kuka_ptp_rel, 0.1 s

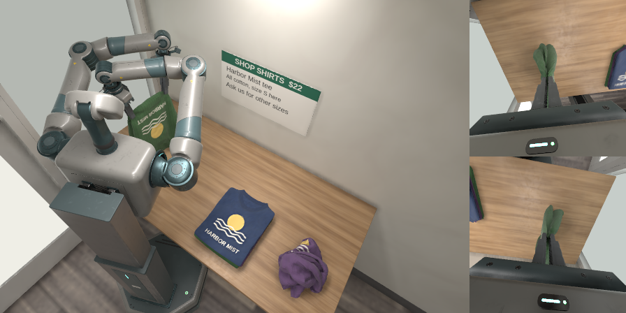R joints 110 -5 -81 109 -76 97 137, 394 135 419, 16 -6 -99, 37 93 0, 8. L joints 108 16 -93 82 -67 101 -135, 603 52 420, -16 7 -99, -37 -93 0, 5. Torso joints 849. Base. Camera -435 -523 1319, 62 11 -78, 23 -97 4

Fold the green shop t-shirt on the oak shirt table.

R: PTP_REL {A1 -0.24, A2 -0.02, A3 -0.25, A4 0.17, A5 -0.28, A6 -0.17, A7 0.12}
R: GRIP(5.5)
L: PTP_REL {A1 -0.20, A2 -0.01, A3 -0.05, A4 0.10, A5 -0.16, A6 -0.17, A7 0.06}
L: GRIP(4.6)
SET_torso({t1 9.6})
